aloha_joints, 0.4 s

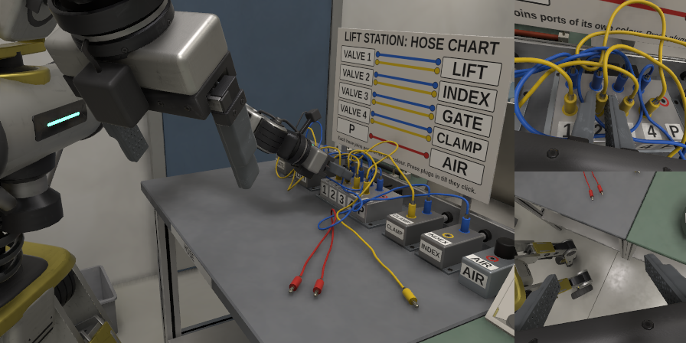R joints 134 69 -100 111 133 -85 -24, 357 -206 317, 10 51 -85, 96 -28 -5, 100. L joints 65 85 -87 116 11 -56 -86, 489 470 76, 77 41 -49, 47 -88 0, 12. Torso joints 389. Base. Camera 482 -550 431, -18 93 -33, 98 19 0
[1.135, 1.486, -1.523, 2.028, 0.192, -0.976, -1.504, 0.11, 2.338, 1.197, -1.752, 1.946, 2.325, -1.482, -0.412, 0.91, 0.389, 0.000, 0.000, 0.000]

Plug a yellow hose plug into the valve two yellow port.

[1.116, 1.468, -1.535, 2.001, 0.200, -0.960, -1.499, 0.00, 2.337, 1.190, -1.752, 1.941, 2.325, -1.481, -0.411, 0.91, 0.388, 0.000, 0.000, 0.000]
